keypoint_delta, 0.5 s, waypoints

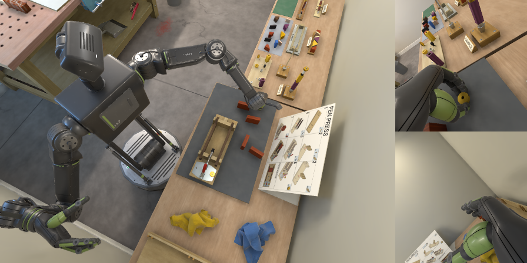R -312 607 0, 91 9 40, 40 -5 -91, 96, tips 15 -12 123, 21 106 124, 4 106 125, -13 107 122, -28 104 102. L 337 1003 588, 13 99 -4, -39 1 -92, 18, tips 14 -32 124, 24 -64 125, 7 -65 125, -9 -40 59, -21 -40 53. Base. Camera 1030, -2 92 40, 100 2 0

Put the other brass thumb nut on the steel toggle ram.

R500500500500500501500500501 L499440500507500512495501485t502489496i499506498m500506498r499499498l500499498 B500500500
